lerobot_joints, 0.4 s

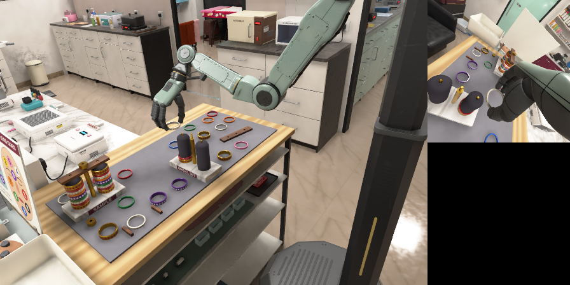R joints -2 25 90 36 -98 -62, 629 145 193, 2 1 -100, 27 96 1, 54, tips 20 16 149, 28 90 150, 5 89 150, -16 82 146. Torso joints 773. Base. Camera -92 942 723, 48 -71 -51, -85 -52 -7
{"j1.pos": -2.1, "j2.pos": 24.7, "j3.pos": 89.8, "j4.pos": 35.7, "j5.pos": -98.4, "j6.pos": -61.7, "grip.pos": 47, "thumb_x.pos": 19.8, "thumb_y.pos": 16.2, "thumb_z.pos": 148.8, "index_x.pos": 27.5, "index_y.pos": 89.5, "index_z.pos": 149.7, "middle_x.pos": 5.1, "middle_y.pos": 88.5, "middle_z.pos": 149.7, "ring_x.pos": -15.9, "ring_y.pos": 82.4, "ring_z.pos": 145.7, "t1.pos": 773.3, "forward.pos": 0.0, "left.pos": 0.0, "turn_left.pos": 0.0}

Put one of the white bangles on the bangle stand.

{"j1.pos": -2.1, "j2.pos": 21.7, "j3.pos": 95.2, "j4.pos": 38.3, "j5.pos": -104.9, "j6.pos": -64.4, "grip.pos": 34, "thumb_x.pos": 19.4, "thumb_y.pos": 21.1, "thumb_z.pos": 148.6, "index_x.pos": 27.4, "index_y.pos": 87.7, "index_z.pos": 150.2, "middle_x.pos": 5.2, "middle_y.pos": 86.9, "middle_z.pos": 149.8, "ring_x.pos": -15.9, "ring_y.pos": 82.3, "ring_z.pos": 145.7, "t1.pos": 773.3, "forward.pos": 0.0, "left.pos": 0.0, "turn_left.pos": 0.0}
